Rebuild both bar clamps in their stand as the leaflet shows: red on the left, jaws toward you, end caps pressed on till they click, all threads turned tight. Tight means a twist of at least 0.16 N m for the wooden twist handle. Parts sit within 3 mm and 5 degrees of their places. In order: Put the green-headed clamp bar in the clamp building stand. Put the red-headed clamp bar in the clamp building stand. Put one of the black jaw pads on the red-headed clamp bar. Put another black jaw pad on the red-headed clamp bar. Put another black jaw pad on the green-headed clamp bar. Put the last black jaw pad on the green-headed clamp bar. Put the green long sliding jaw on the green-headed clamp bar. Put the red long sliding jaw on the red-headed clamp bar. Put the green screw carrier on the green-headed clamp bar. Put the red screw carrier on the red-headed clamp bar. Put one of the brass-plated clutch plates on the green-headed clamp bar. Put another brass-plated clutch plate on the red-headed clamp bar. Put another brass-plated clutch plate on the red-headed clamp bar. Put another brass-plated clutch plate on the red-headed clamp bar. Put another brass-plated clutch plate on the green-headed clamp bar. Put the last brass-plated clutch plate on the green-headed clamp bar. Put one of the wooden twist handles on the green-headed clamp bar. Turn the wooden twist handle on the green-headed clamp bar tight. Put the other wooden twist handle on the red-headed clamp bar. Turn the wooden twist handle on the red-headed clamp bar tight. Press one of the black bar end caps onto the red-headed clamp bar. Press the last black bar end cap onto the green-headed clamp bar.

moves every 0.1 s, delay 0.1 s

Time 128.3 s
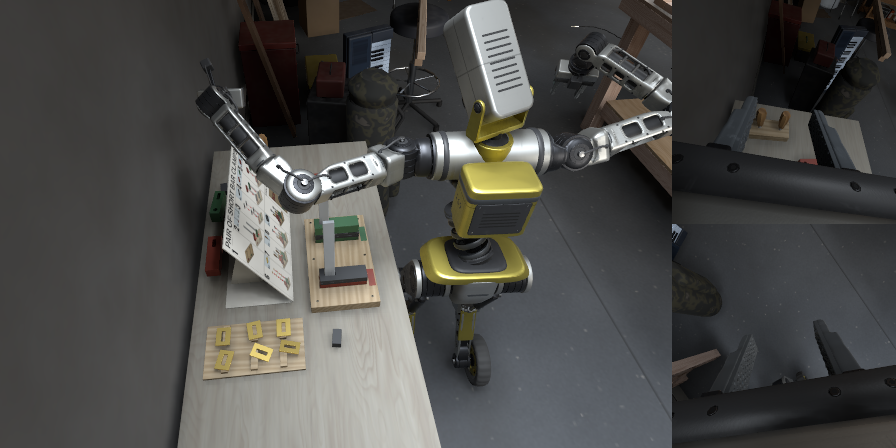C548 R684697566513591541596500470061e724671498 L427670523494545589600500506056e479678438

B434500505
B437500504
B442500504
B448500503
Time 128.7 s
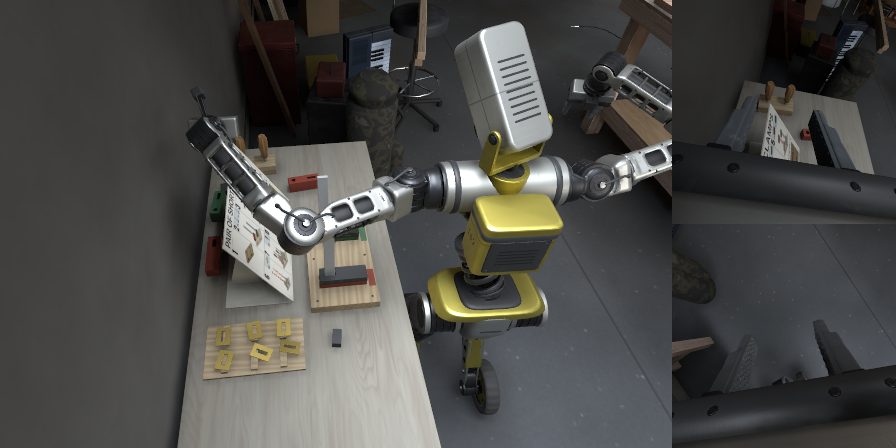C548 R684697539512590541596500472061e726671471 L427670492493545589600500508056e481679408

B456500503
B464500502
B474500502
B484500501
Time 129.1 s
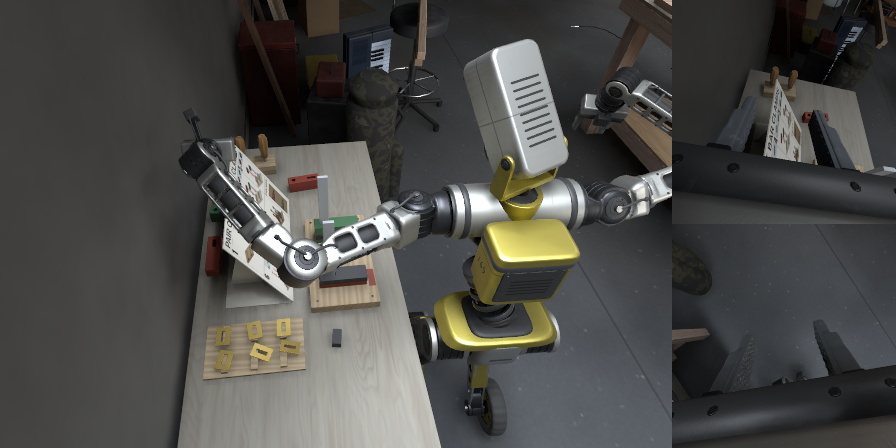C548 R684697521512590541596500473061e726671452 L428670473493545589600500508056e483679387

hold
hold
B500500500
R500502500 L500502500
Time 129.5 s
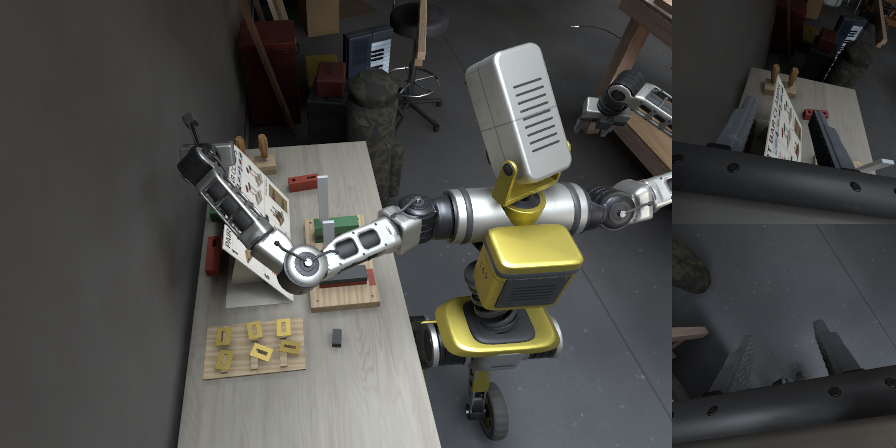C548 R684697519512591541596500473061e727671449 L428670471492545589600500509056e483679383

R500508499e500508500 L500508499e500508500
R500516500e500517500 L500516500e500517500
R500523501e500523500 L500523500e500522500
R500526500e501524499 L500526500e501524499
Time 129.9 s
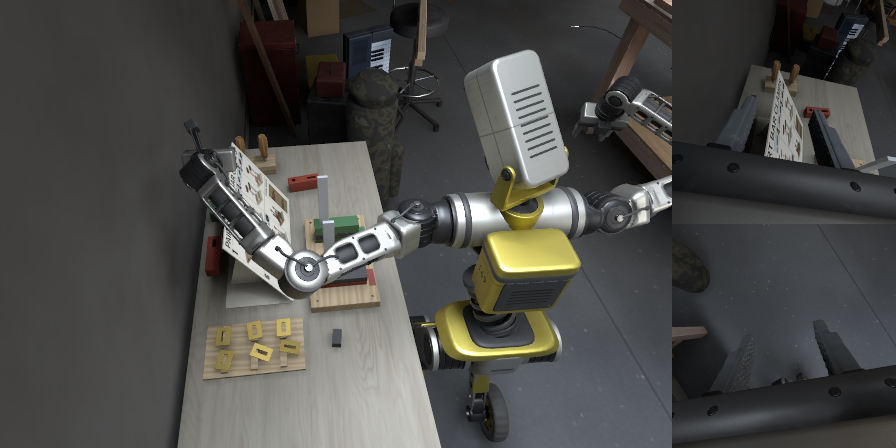C548 R684702519512591541596500473061e727674448 L428675470492545589600500509056e483682382

R500525499e501523499 L500525500e501523499
R500521500e500521500 L500521500e500521499
R500520500e500520500 L500520499e500520500
R500520500e500520500 L500520500e500520500
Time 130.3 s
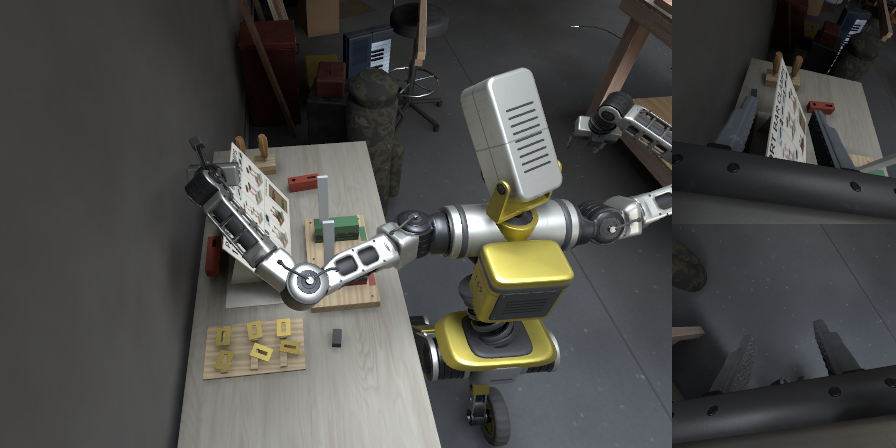C548 R684713519512591541596500473061e727684448 L428686470492545589600500509056e483692382

R500520500e500520500 L500520500e500520500
R500519500e500520500 L500519500e500519500
R500515500e499518500 L500516500e499518502
R500508500e499511501 L500508500e499512502
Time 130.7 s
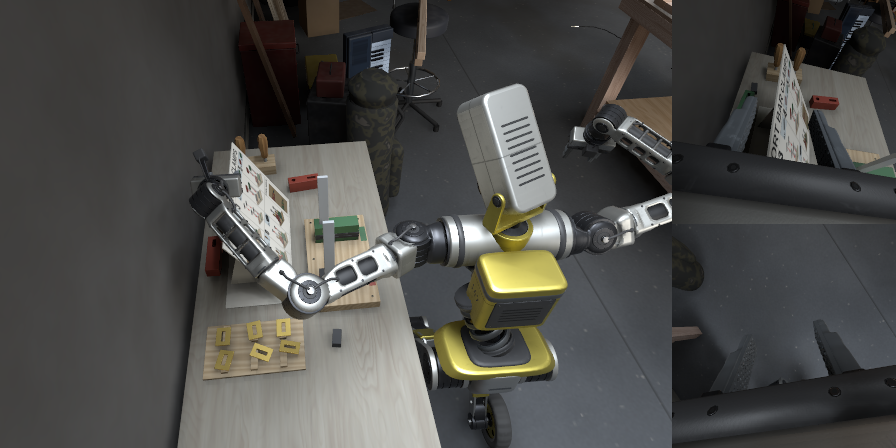C548 R684721519512591541596500473061e727693448 L428694470492545589600500509056e483701382

R500502500
L500500500
hold
hold
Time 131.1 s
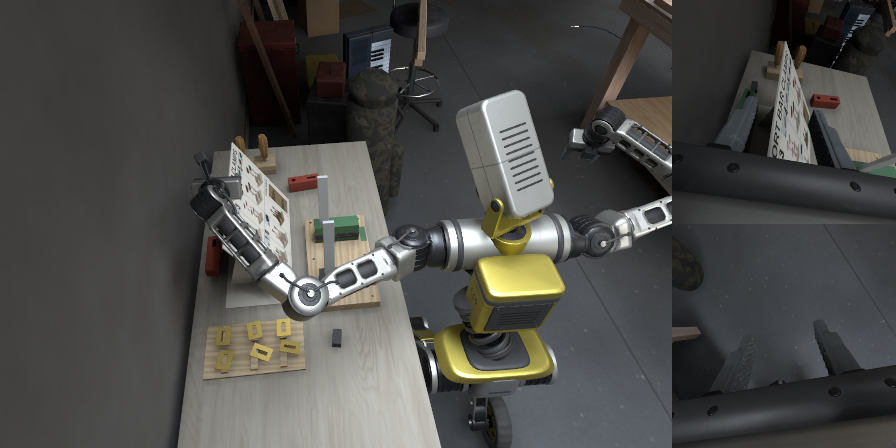C548 R684722519512591541596500473061e727696448 L428695470492545589600500509056e483704382

L497501492
L494501482500499500500
L491501471
L488501463500498500500
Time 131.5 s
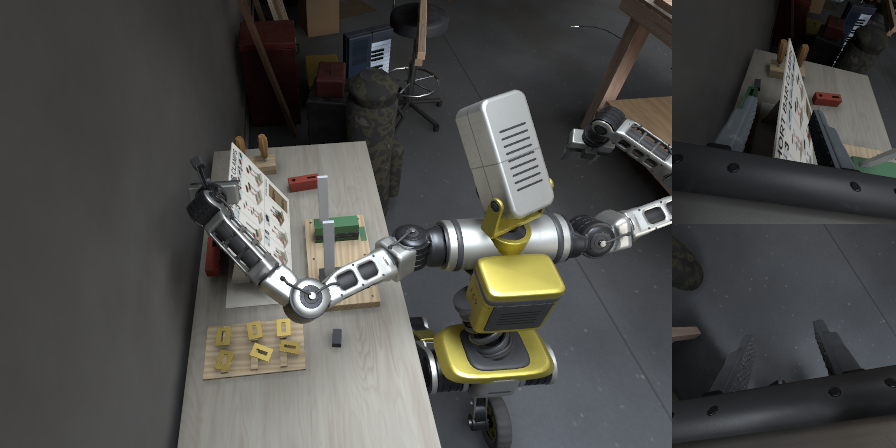C548 R684722519512591541596500473061e727696448 L426695465492545589600500509056e484704381

L486501459500498500500
L486501458500498500500
L486501459
L486502458500498500500
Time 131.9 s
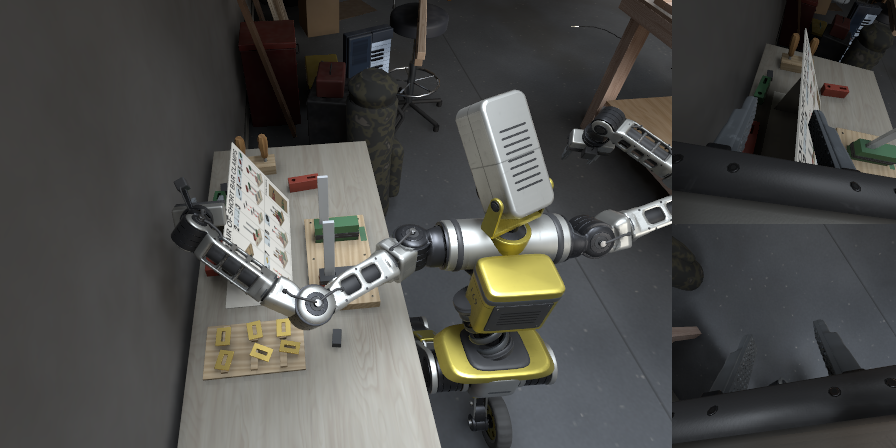C548 R684722519512591541596500473061e727696448 L420696447489545589599500512056e486705378

L487505460
L488509463499498500500
L490518473
L493528483
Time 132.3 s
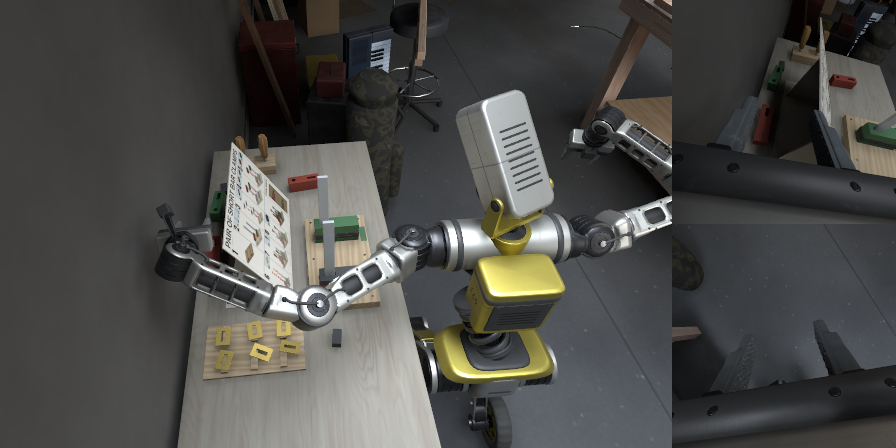C548 R684722519512591541596500473061e727696448 L415699430487545588599500515056e487704377

L496534492500500500500
L498535498
L499535500
L500535501
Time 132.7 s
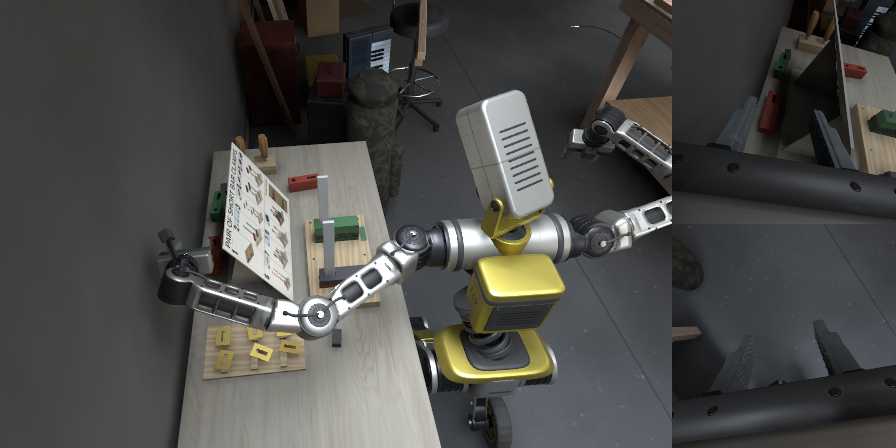C548 R684722519512591541596500473061e727696448 L413713427487545588599500515056e488711375

L499535502500501500500
L499534503
L498533505
L498531508
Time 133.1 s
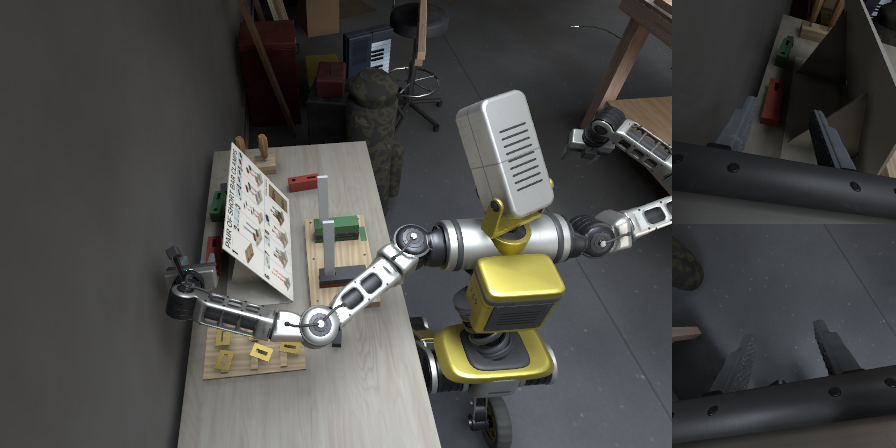C548 R684722519512591541596500473061e727696448 L413728429488545589599500514056e489719374

L497529512
L497528514e496516507
L497526516
L496524518499501500500
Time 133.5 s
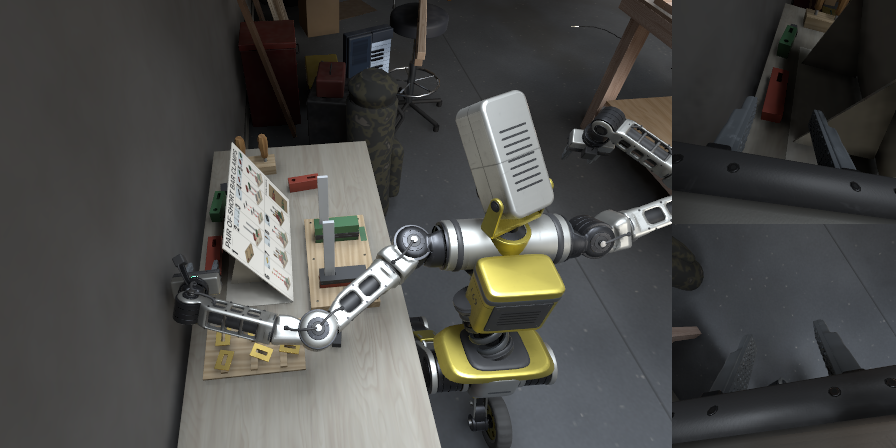C548 R684722519512591541596500473061e727696448 L412741434488545589599500513056e489726376

L496523519
L496522519500500500500
L497519519
L496517519
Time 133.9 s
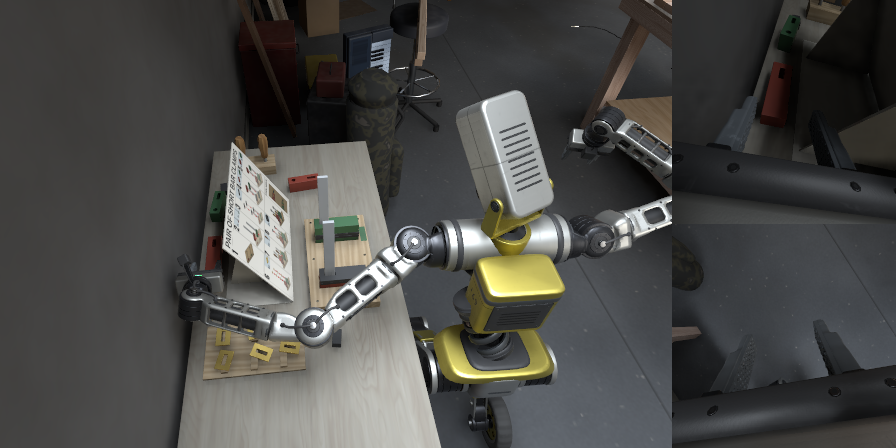C548 R684722519512591541596500473061e727696448 L410751442489545589599500513056e487730380

L496514519
L496512519
L497511519500501500500
L497510519
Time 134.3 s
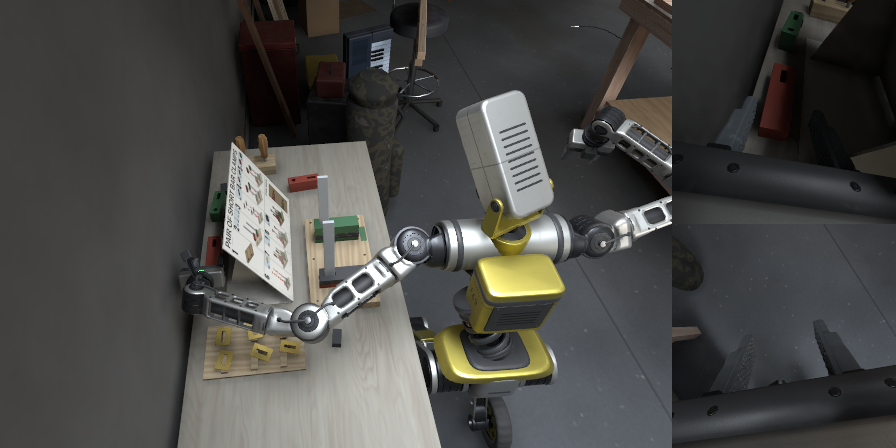C548 R684722519512591541596500473061e727696448 L409757451489545589599500512056e485732384

L497508517
L497507513
L498504508
hold
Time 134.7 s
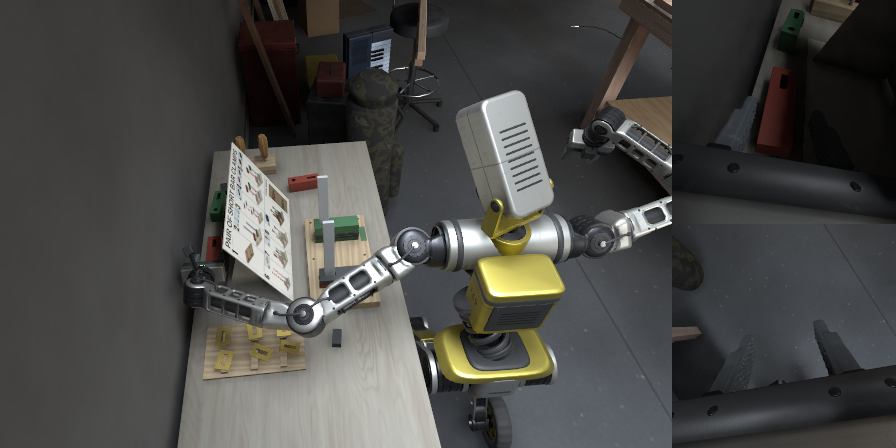C548 R684722519512591541596500473061e727696448 L407760457490545589599500512056e483733389

hold
hold
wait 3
L501500499
hold
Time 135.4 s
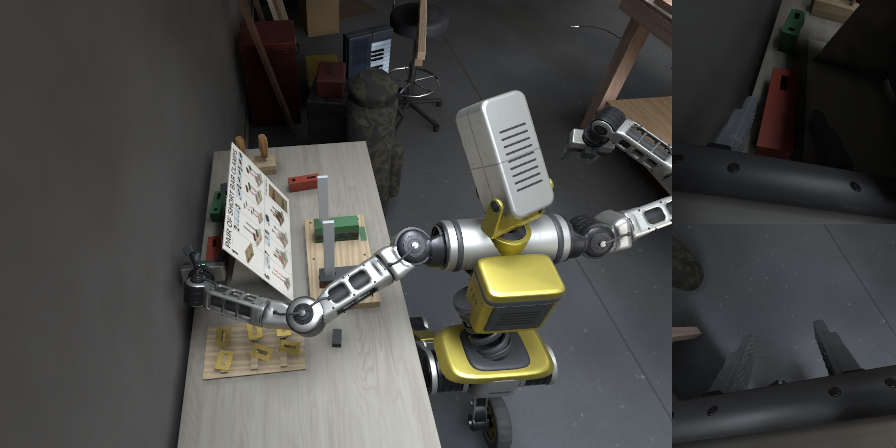C548 R684722519512591541596500473061e727696448 L407760458490545589599500512056e482733389

hold
hold
L499500500500500500496
hold
L500503500
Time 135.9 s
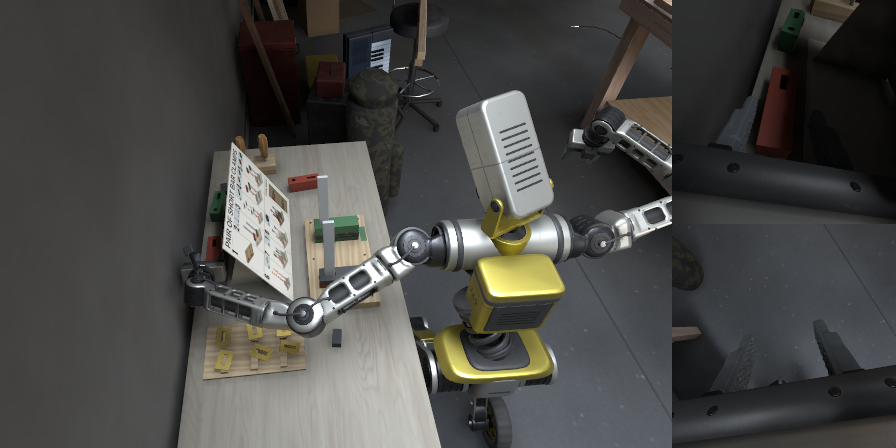C548 R684722519512591541596500473061e727696448 L407760457489545589599500512052e483733389

L500509500
L499514500
L499516500
L500515501
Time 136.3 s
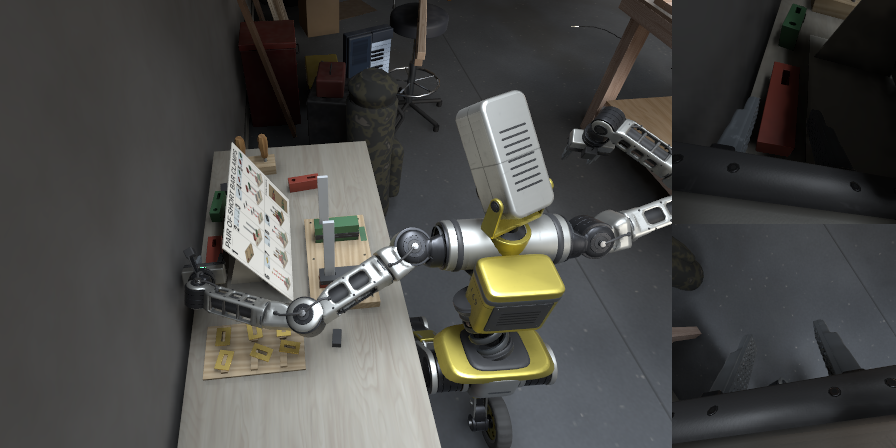C548 R684722519512591541596500473061e727696448 L407764457490545589599500512052e482735390

L500513500
L500511500
L500510500
L500509500
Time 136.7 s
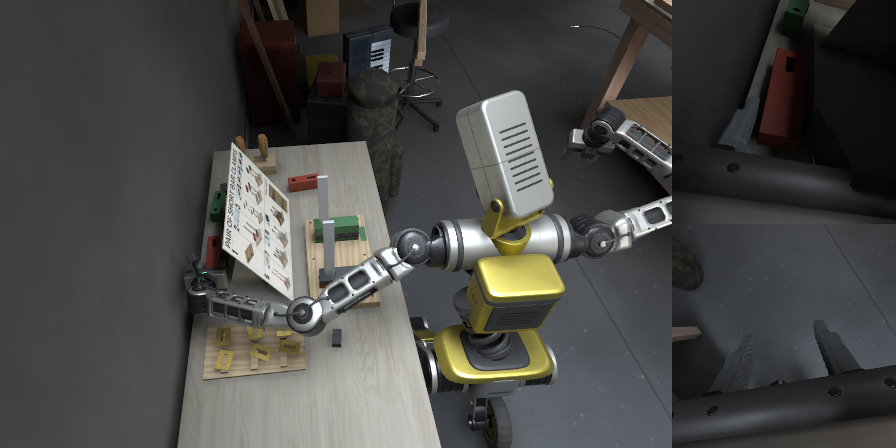C548 R684722519512591541596500473061e727696448 L407769458490545589599500512052e482737391

L500508499
L500505500
L500502500
hold
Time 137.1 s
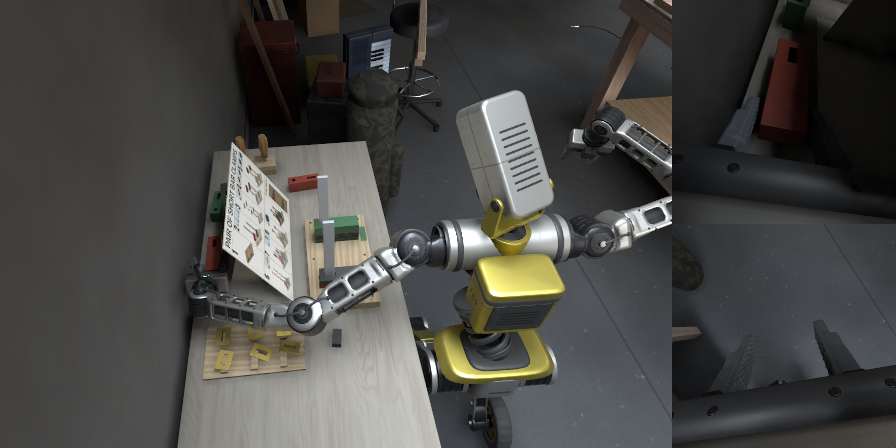C548 R684722519512591541596500473061e727696448 L407773458490545589599500512052e483738392

hold
L500500500500500500460
L500500500500500500460
L500500500500500500460
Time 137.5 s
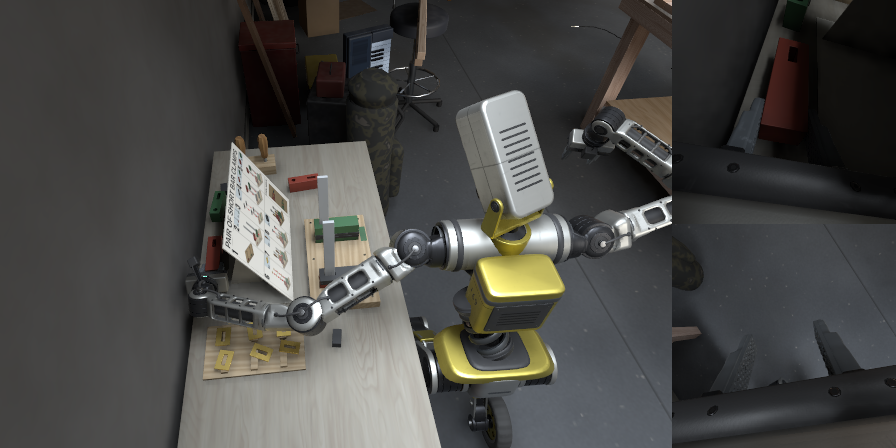C548 R684722519512591541596500473061e727696448 L407773457490545589599500512041e483738392

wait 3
L500499500
L500493500
L501486500
L501478499e501495494
L502476495e502495492
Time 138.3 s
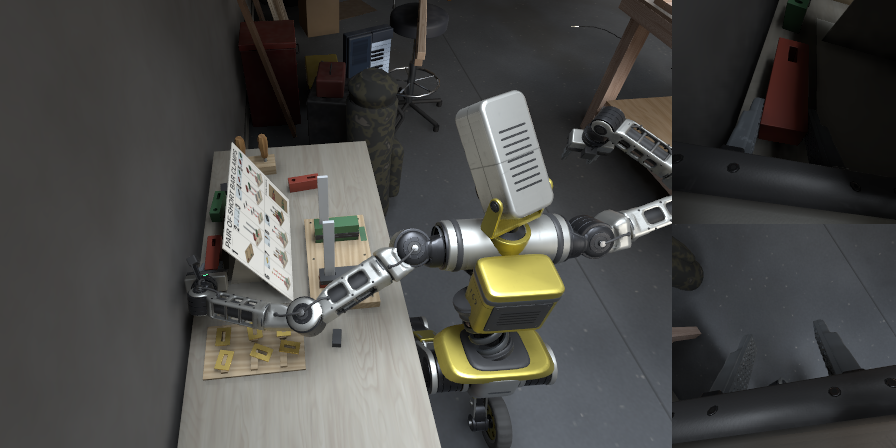C548 R684722519512591541596500473061e727696448 L407770457490546588599500512042e483737391

L503476489e504494489
L504477483
L504478480
L504479478501499500500
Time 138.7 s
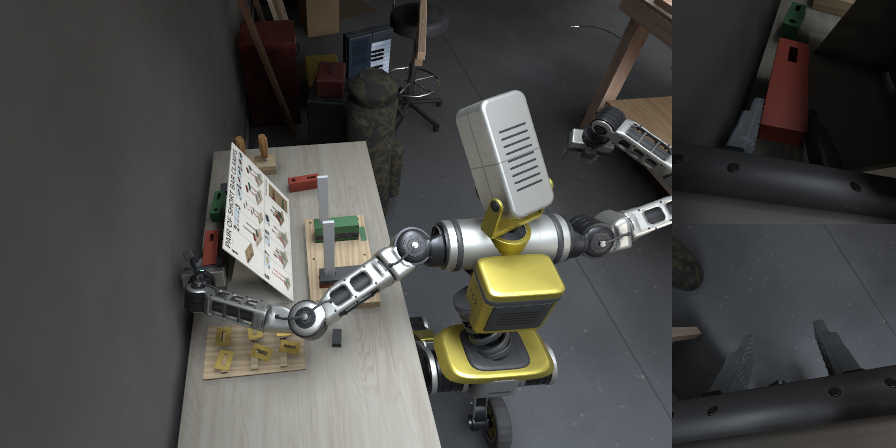C548 R684722519512591541596500473061e727696448 L408761453489546588599500512042e484734387

L504478478
L505478478
L505477478
L505476477
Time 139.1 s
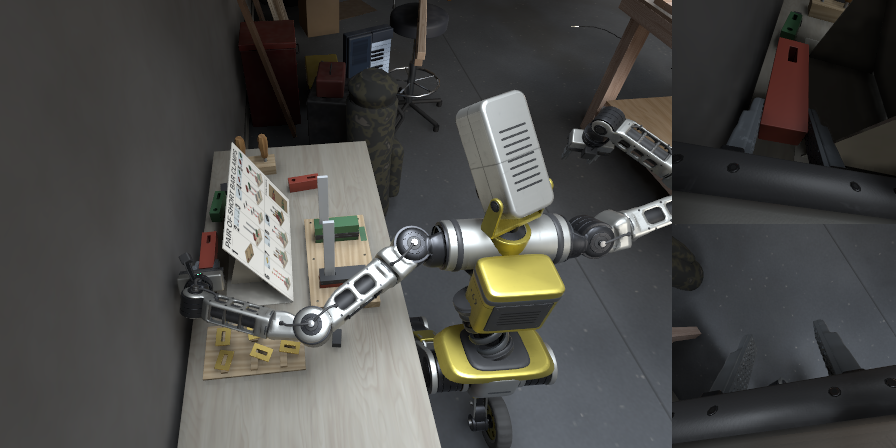C548 R684722519512591541596500473061e727696448 L410752443489546588599500513042e487730380

L504475477
L504474478
L504473480501499500500
L503470483
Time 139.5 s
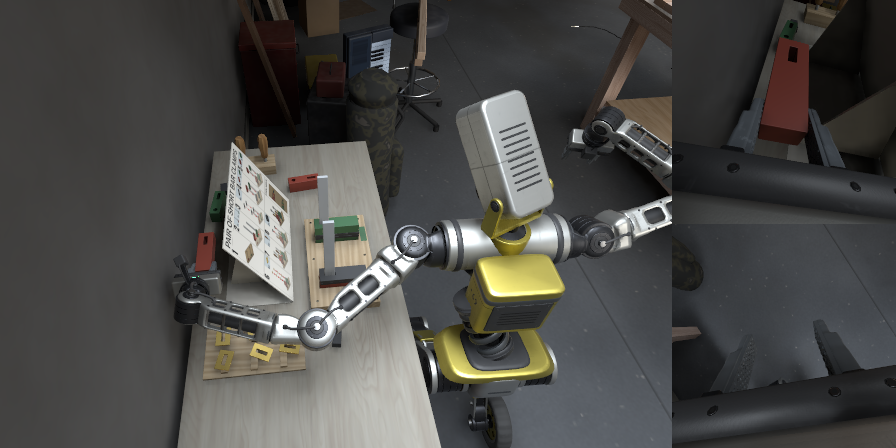C548 R684722519512591541596500473061e727696448 L412741433489546588599500513042e489725376

L503468488
L502468493
L501473496
L501480498
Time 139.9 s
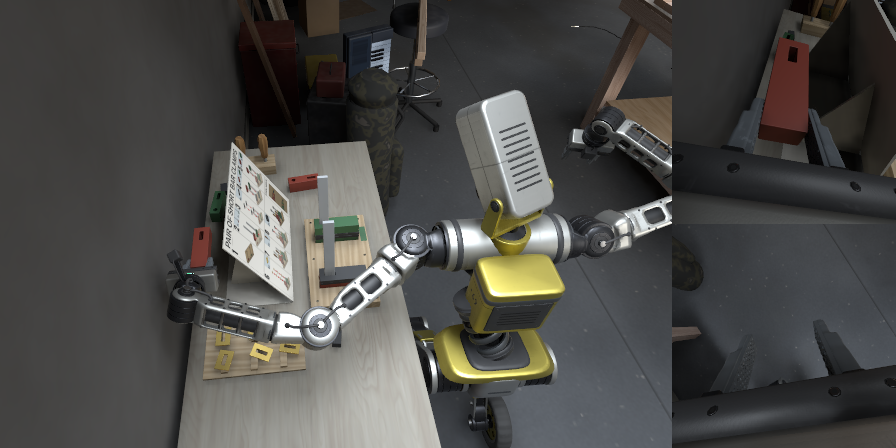C548 R684722519512591541596500473061e727696448 L413728428488546588599500513042e490719374

L500489500
hold
L500499500
hold
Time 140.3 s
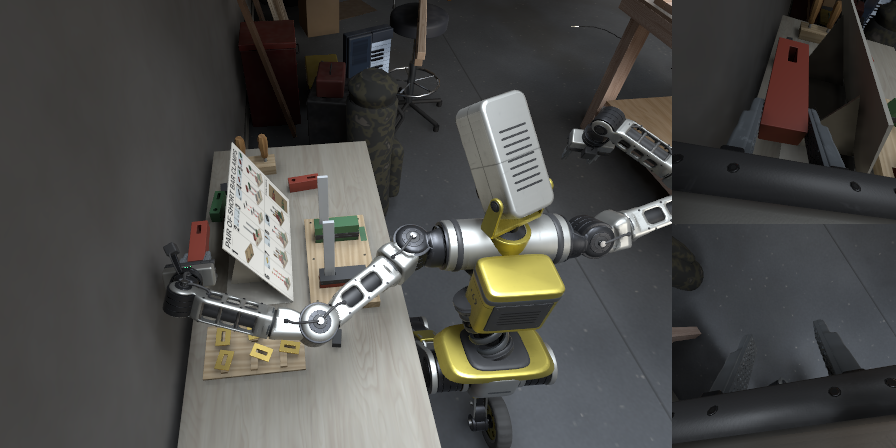C548 R684722519512591541596500473061e727696448 L413723427488546588599500513042e489716374

hold
R500497500 L500496500
R500492500e500492500 L500490500e499495501
R501486500e500485500 L501484500e499488501
R501481500e500479500 L501480500e500482500
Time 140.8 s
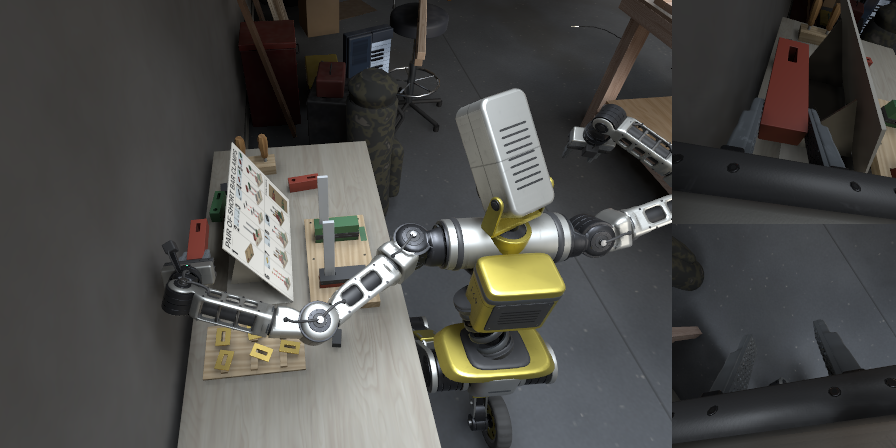C548 R684720519512591541596500473061e727695449 L413720427488546588599500513042e489715374

R500477500e500477500 L500476499e500478500
R500473500e499476501 L500473499e499476501
R500474500e499477501 L500473500e499477500
R500480500e500480500 L500478500e500480500
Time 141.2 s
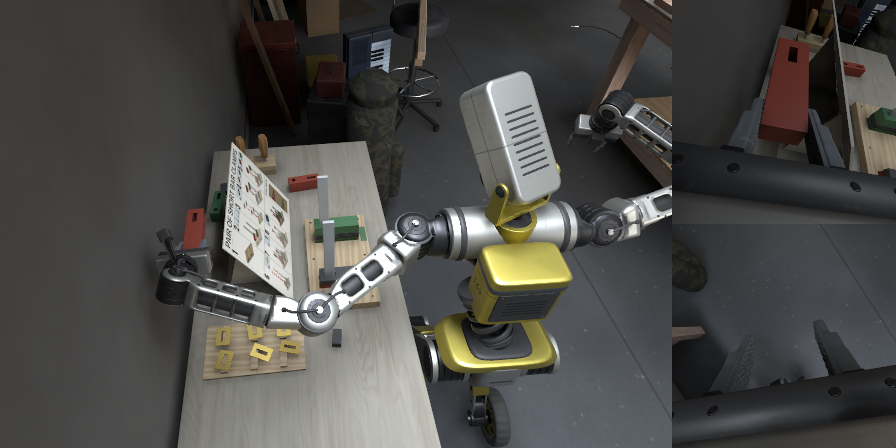C548 R684709519512590541596500473061e727685449 L413710427488546588599500513042e489706374

R501481500e500481500 L500480500e500481500
R501481500e500480500 L500481500e500482500
R500481500e500480500 L501479500e500481500
R500480500e500480500 L501478500e500480500
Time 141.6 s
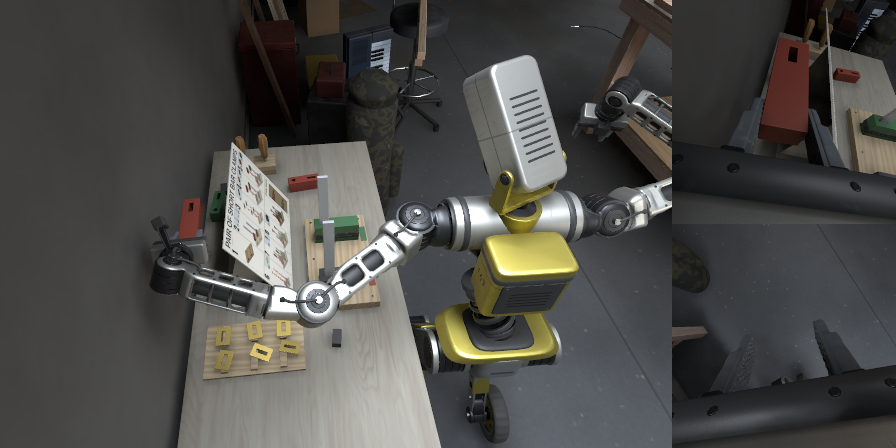C548 R684700519512591541596500473061e726676449 L413701427488546588599500513042e489697374

R500479500e500479500 L500478500e500479500
R501479500e500479500 L500478500e500480500
R500480500e500479500 L500479500e500480500
R500480500e500479500 L501478500e500480500
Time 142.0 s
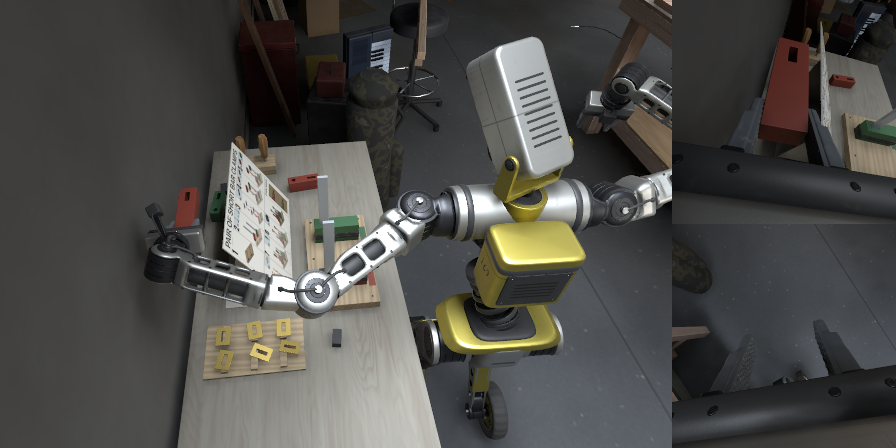C548 R684691519512591541596500473061e726667449 L413692427488546588599500513042e489688374

R500479500e500479500 L500478500e500479500
R501480500e500480500 L500479500e500480500
R501480500e500480500 L500479500e500481500
R500482500e500481499 L501481500e500482500
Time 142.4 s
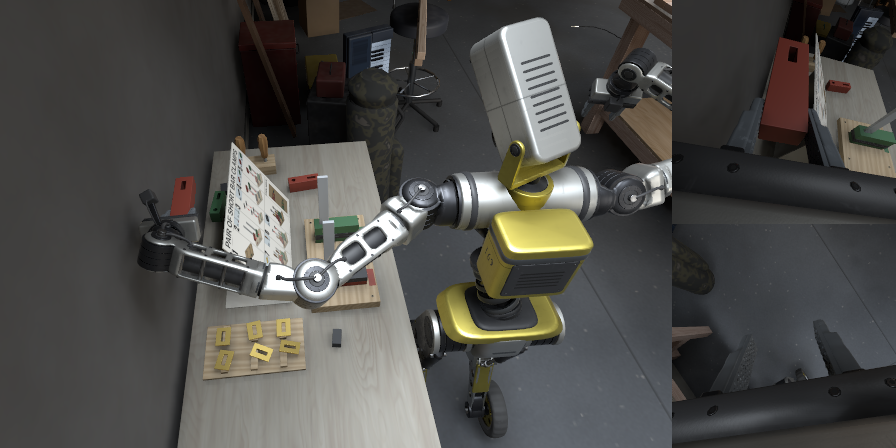C548 R684682519512591541596500473061e726658449 L413683427488546588599500513042e489679374

R500486500e501484499 L501485500e501485499
R500492500e501489499 L500491499e501490500
hold
hold
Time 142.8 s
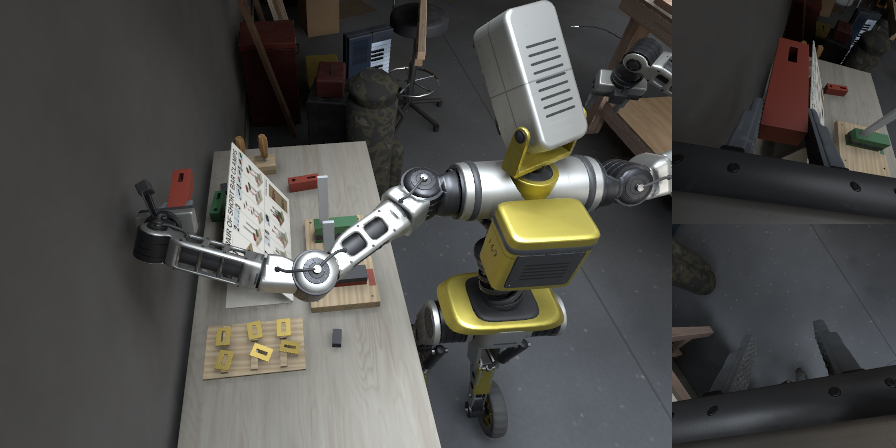C548 R684677519512591541596500473061e727651448 L413678427488546588599500513042e489672374

hold
hold
hold
L503497509
L505494520
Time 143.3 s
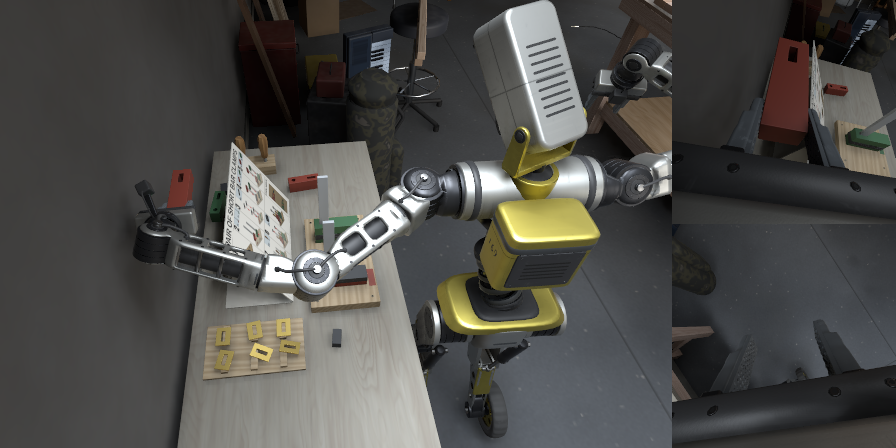C548 R684677519512591541596500473061e727651448 L413678427488546588599500513042e489672374

L507491533
L509488544501501500500
L511487551
L511487553500501500500
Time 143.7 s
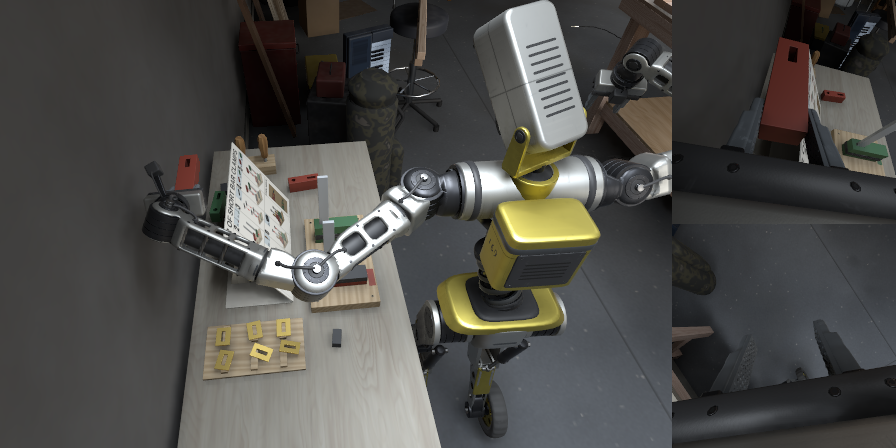C548 R684677519512591541596500473061e727651448 L416675440488546588599500513042e489672375

L512486553500502500500
L512486553e486493517
L513487553e486493518
L514487553501501500500e487493519
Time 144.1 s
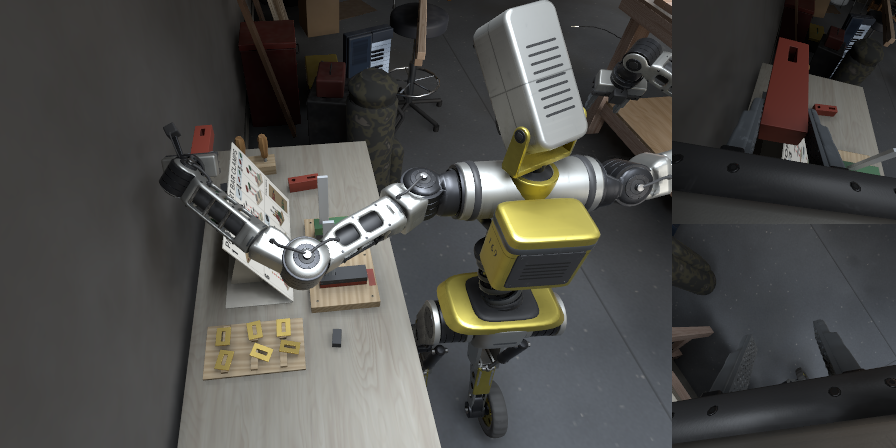C548 R684677519512591541596500473061e727651448 L421670464490547588599500511042e484669380

L518487551e487493520
L521487550500501501500
L524488549500501501500
L527489548501502500500
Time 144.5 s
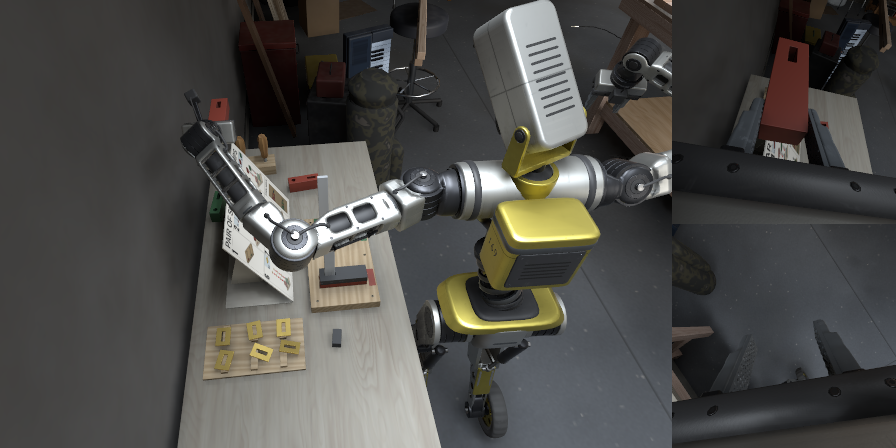C548 R684677519512590541596500473061e727651448 L428665486491547588599500510042e479665389

L530490546
L533490544501502500500
L536490542
L537490541500502500500
